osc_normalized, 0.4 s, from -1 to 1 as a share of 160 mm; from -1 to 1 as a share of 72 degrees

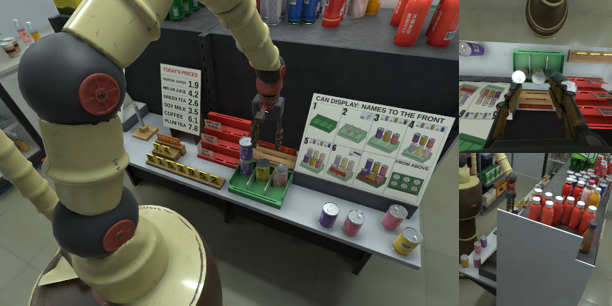R 588 76 1091, 0 0 -100, -40 92 0, 64. Base. Camera 39 -335 1702, 48 54 -69, 70 -71 -6

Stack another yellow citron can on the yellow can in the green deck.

[0.088, -0.576, -0.049, -0.001, -0.001, 0.203, 0.03, 0.000, 0.000, 0.000]
